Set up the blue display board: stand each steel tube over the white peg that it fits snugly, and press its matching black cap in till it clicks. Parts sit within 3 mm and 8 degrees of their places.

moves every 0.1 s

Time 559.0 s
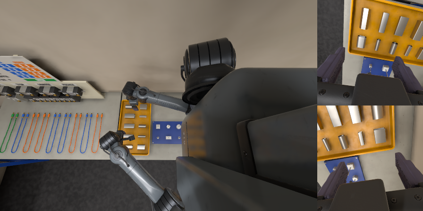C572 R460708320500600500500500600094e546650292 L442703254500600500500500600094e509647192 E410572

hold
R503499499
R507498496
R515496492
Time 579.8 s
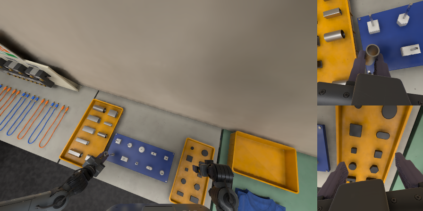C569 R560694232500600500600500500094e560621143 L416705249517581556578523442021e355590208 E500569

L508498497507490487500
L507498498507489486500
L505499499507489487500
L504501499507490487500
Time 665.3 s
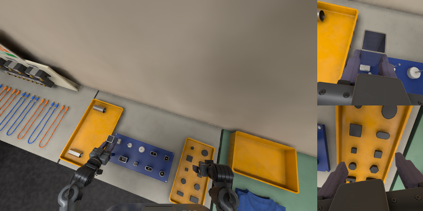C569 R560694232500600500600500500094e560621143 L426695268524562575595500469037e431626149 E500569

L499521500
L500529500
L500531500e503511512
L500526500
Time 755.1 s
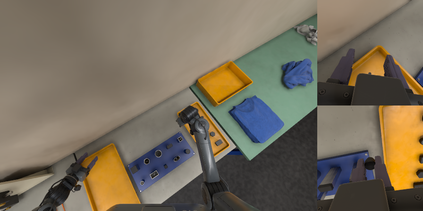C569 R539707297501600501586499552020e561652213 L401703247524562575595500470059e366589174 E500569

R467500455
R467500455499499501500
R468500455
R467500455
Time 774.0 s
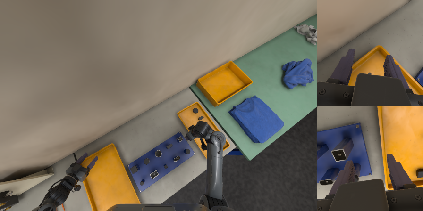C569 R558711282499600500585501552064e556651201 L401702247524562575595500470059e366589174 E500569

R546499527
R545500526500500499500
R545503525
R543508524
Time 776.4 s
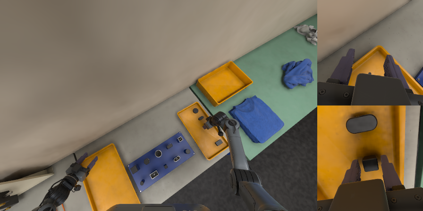C569 R594739302500600500586500551042e589646225 L401703247524562575595500470059e366589174 E500569

R500500500501500500460
R500500500500500500460
R500500500
R500500500500500500471
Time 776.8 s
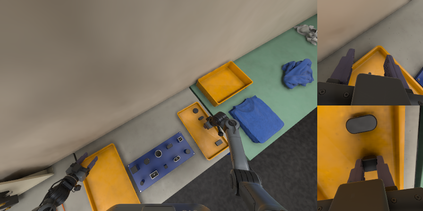C569 R595739302500600500586500551027e590646224 L401703247524562575595500470059e366589174 E500569

hold
hold
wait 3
R500493500
R499485500
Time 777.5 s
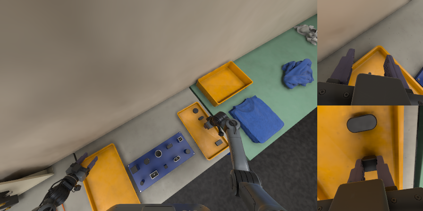C569 R595737302500600501586500551027e589647224 L401703247524562575595500470059e366589174 E500569

R496474499
R492464498
R485458494499499500500
R479457490
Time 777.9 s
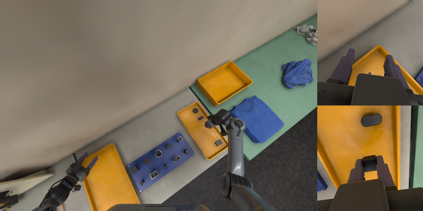C569 R590720300500600501586500552027e581649220 L402703247524562575595500470059e366589174 E500569

R471462486
R464470483
R458481480e454501480
R455491478e472500470
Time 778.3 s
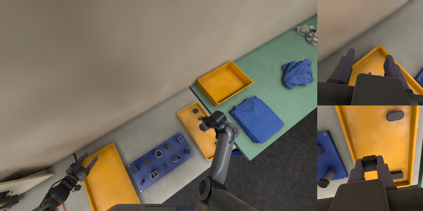C569 R574709292500600500586500551027e558652214 L401703248524562575595500470059e366589174 E500569

R452497476500499500500e485500469
R452500477
R454500478
R456500479
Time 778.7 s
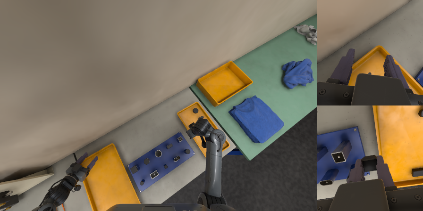C569 R556708283501600501585499552027e555651201 L401703247524562575595500470059e366589174 E500569

R461501482
R468501486499499501500
R477503489
R483505493
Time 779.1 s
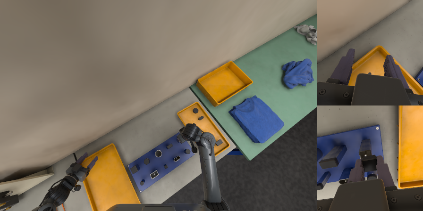C569 R541709276500600500585500553027e557651196 L401703247524562575595500470059e366589174 E500569

R491506495
R497505498
R499503499500499500500
R500501500
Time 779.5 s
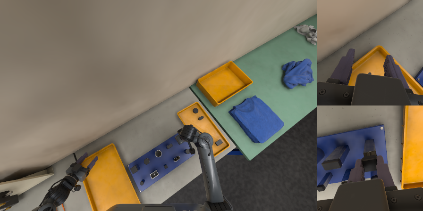C569 R539711275500600500584500554027e561651196 L401703247524562575595500470059e366589174 E500569

hold
hold
R500503500501500500500
R501506500
R502507500
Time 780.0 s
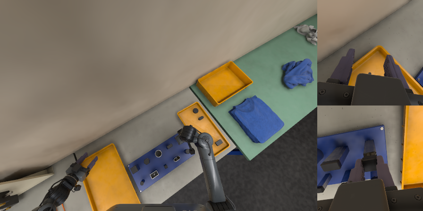C569 R539712275500600501584499554027e564651196 L402703247524562575595500470059e366589174 E500569

R500506500
R499506500
R500505501
R501505501
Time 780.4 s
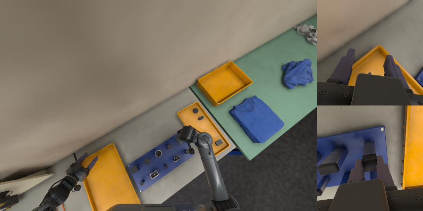C569 R539715275500600501584499554027e568651197 L401703247524562575595500470059e366589174 E500569

R500507500
R500509500
R500510501
R500507501
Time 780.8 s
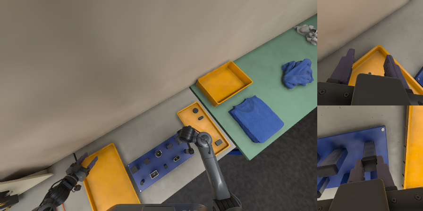C569 R534718274500600500585500553027e566652198 L397703248524562575595500469059e361590174 E500569

hold
hold
hold
R500502501
R500498501
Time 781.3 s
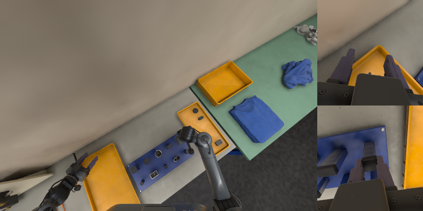C569 R539717275500600500585500553027e570651198 L401703247524562575595500470059e366589174 E500569

R500497501
R500496501
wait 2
R500498501
R500500501500500500516
R500501501
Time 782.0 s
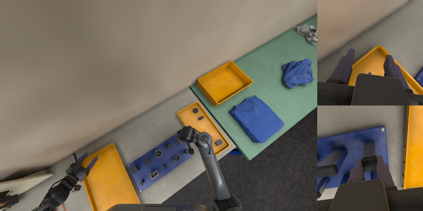C569 R539717275500600500585500553027e570651198 L401702247524562575595500470059e366589174 E500569

hold
hold
hold
hold
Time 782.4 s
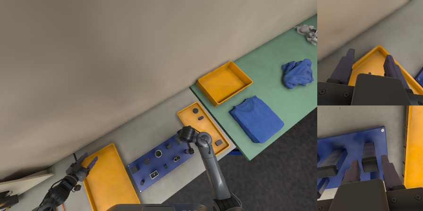C569 R539717275500600501585500553043e571651198 L401703247524562575595500470059e366589174 E500569

hold
hold
R501494501
R502489502
R506487506
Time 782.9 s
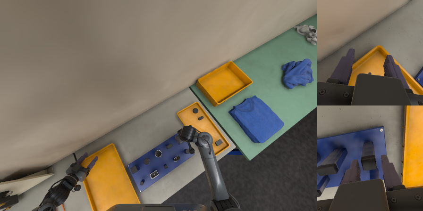C569 R539715276500600501585500553043e567651197 L401703247524562575595500470059e366589174 E500569

R513487511500501500500
R520491518
R526497523500500500521
R532499529e495502528
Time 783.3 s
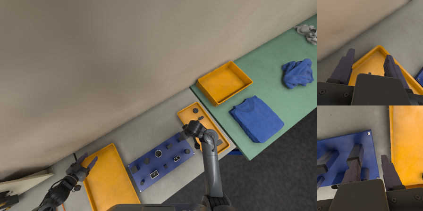C569 R548711283499600501585500553043e559651201 L401703247524562575595500470059e366589174 E500569

R536499533e500501534
R539500535e507500536
R540500535
R540499535500501499500
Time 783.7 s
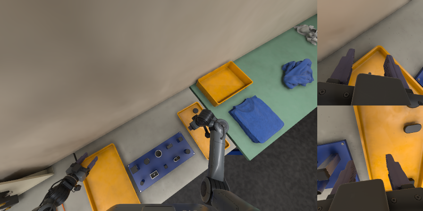C569 R564711298499600500585501553064e561651217 L401703247524562575595500470059e366589174 E500569

R538500535
R535503532
R531508528
R524518523
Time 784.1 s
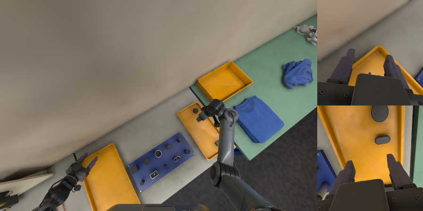C569 R580713313500600500585500552064e573648231 L401703247524562575595500470059e366589174 E500569

R518527517
R512532509
R506532504
R501525501
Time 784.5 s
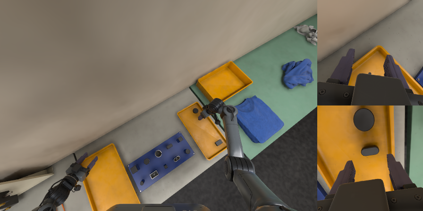C569 R586726318500600500585500552064e585644237 L401703247524562575595500470059e366589174 E500569

R499515500
R499507500
hold
hold
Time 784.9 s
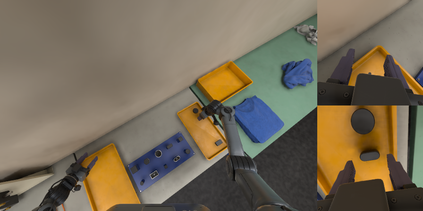C569 R586730318500600500585500552064e586643238 L401703247524562575595500470059e366589174 E500569

hold
R500506499500501500496
R499513499
R499516500
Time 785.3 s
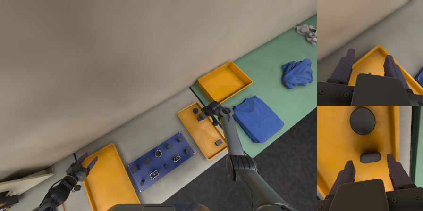C569 R585734318500600500586500551064e587643238 L401703247524562575595500470059e366589174 E500569

R500516500
R500514500
R500509500
R500504500
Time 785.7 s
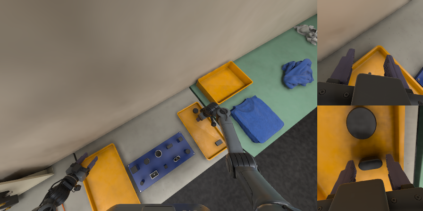C569 R585739318500600500586500551060e587642241 L401703247524562575595500470059e366589174 E500569

hold
hold
R500500500500500500460
R500499501500500500460
R500499501500500500460
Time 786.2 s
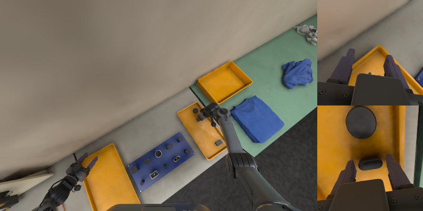C569 R586739318500600500586500551060e587642241 L401703247524562575595500470059e366589174 E500569

R499500500
R499501499500500500460
R500501499500500500490
R500501499500500500490
R500501500499500500490
